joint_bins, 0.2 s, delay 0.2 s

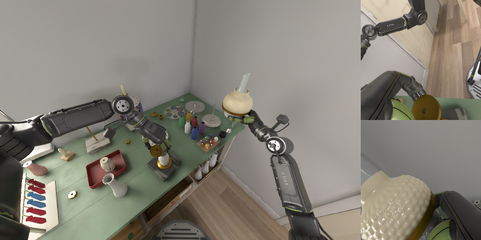R joints 8 27 7 110 -126 37 -116, 563 -253 291, 56 82 -11, 83 -56 0, 72, tips 14 5 124, 23 91 126, 6 93 125, -10 43 56, -22 41 51. L joints 83 48 -85 108 114 -67 -53, 388 101 231, 0 0 -100, 29 96 0, 51, tips 15 -12 124, 24 -78 126, 7 -78 125, -10 -42 56, -22 -41 51. Torso joints 451. Base. Head 1 43. Camera 107 0 665, 73 1 -68, 1 -100 0

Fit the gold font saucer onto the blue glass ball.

128 128 128 128 128 128 128 150 128 128 128 128 128 128 128 128 128 128 128 128 128 128 128 126 127 126 126 118 136 143 96 128 128 128 128 128 128 128 128 128 128 128 128 128 128 128 128 128 128 128 128 128
